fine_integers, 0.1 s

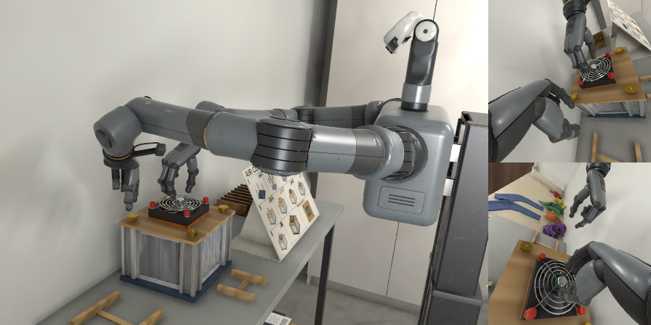R 607 130 252, 0 0 -100, 47 88 0, 37, tips 16 20 123, 26 74 124, 6 74 125, -13 40 66. L 640 319 282, 0 0 -100, -50 87 0, 19, tips 17 -21 124, 26 -71 126, 6 -44 75, -13 -41 66. Base. Camera 61 1182 697, 32 -90 -29, -94 -35 6
60705,12988,25184,7596,30482,67,3750,1641,1984,12348,2597,7365,12438,560,7402,12507,-1311,4028,6638,64010,31914,28227,8137,-30342,53,1948,1668,-2134,12377,2569,-7105,12553,560,-4358,7485,-1314,-4061,6650,0,0,0

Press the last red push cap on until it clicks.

63981,9459,25163,8259,30310,64,3797,1619,1934,12349,2564,7414,12434,560,7359,12505,-1322,4028,6607,64023,31924,28214,8137,-30340,46,1960,1742,-2107,12373,2603,-7107,12552,560,-4358,7425,-1325,-4060,6660,-1,0,2
